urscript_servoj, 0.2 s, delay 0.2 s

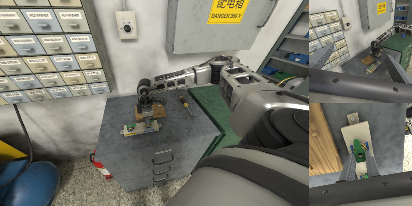R joints 87 53 -105 105 -96 74 168, 425 -240 65, 0 0 -100, -91 42 0, 21. L joints 39 55 27 117 -55 81 -32, 331 255 512, 39 -92 -7, -87 -33 -37, 110. Torso joints 466. Base. Head -37 40. Camera 108 -51 499, 61 -46 -64, -60 -80 0
servoj([1.5177, 0.9300, -1.8249, 1.8345, -1.6797, 1.2920, 2.9256]) # right
rq_move(206) # right
servoj([0.6728, 0.9530, 0.4667, 2.0444, -0.9559, 1.4105, -0.5615]) # left
rq_move(0) # left
set_torso([0.466])
set_base([0.000, 0.000, 0.0000])
set_head([-0.6451, 0.6979])

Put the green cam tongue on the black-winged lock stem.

servoj([1.4961, 0.9225, -1.8309, 1.8218, -1.6966, 1.2721, 2.9251]) # right
rq_move(255) # right
set_base([0.000, 0.000, -0.0001])
